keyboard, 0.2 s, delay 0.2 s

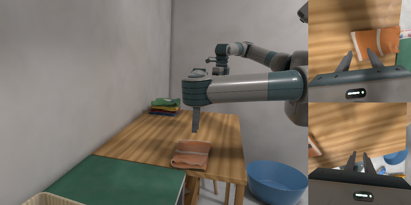R 392 282 1355, 0 100 0, 67 0 74, 28. L 209 397 1076, -3 99 -10, -29 -11 -95, 60. Base. Camera 1254, 0 24 97, 100 -1 0

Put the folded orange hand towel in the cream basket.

L> f23 w1 k1
